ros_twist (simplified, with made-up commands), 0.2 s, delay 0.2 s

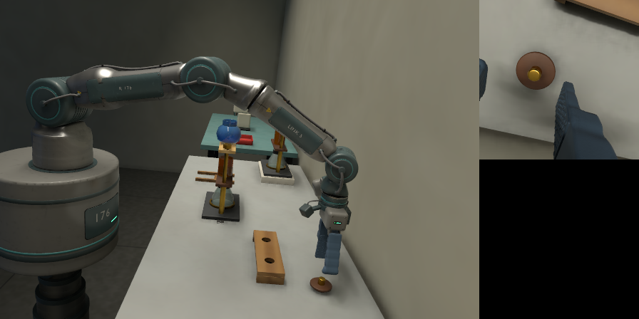R 764 74 77, -1 2 -100, -30 95 3, 70. Base. Camera 750 -786 557, -25 92 -29, 95 29 10

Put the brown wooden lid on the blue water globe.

twist: {linear: {x: 0.001, y: -0.006, z: -0.098}, angular: {x: 0.00, y: 0.00, z: 0.00}}
gripper: {position: 0.070}
cmd_vel: {linear: {x: 0.000, y: 0.000}, angular: {z: 0.00}}
